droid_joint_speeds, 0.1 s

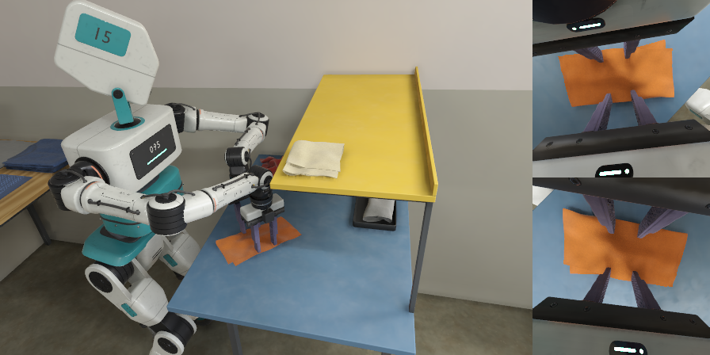R joints 88 5 -99 76 92 -80 -71, 470 29 17, -3 2 -100, 62 79 0, 49. L joints 73 34 -81 119 72 -91 44, 390 86 29, 10 -8 -99, -62 -79 0, 44. Torso joints 290. Base. Camera 887 -815 841, -36 77 -52, 92 37 -9

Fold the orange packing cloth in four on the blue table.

[-0.07, -0.03, -0.03, -0.07, -0.04, 0.04, -0.04, 0.62, 0.00, 0.00, 0.00, -0.03, 0.00, 0.01, -0.02, 0.65, -0.001, 0.000, 0.000, 0.00]
